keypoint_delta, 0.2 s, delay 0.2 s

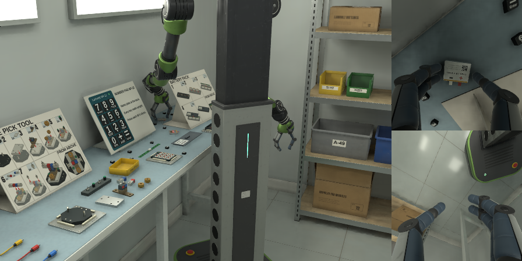R 483 818 2221, 0 100 0, -98 0 -21, 43, tips 0 -30 145, 12 29 147, -12 29 147. L -204 728 2508, -4 100 5, 89 1 45, 58, tips 0 38 146, 12 -37 147, -12 -38 147. Base. Camera 1632, 0 31 95, 100 0 0

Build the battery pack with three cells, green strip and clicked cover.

R500500500504500501496500499t500500500i500500500m500500500 L499502502498499496506500499t500498500i500502500m500502500 B500500500
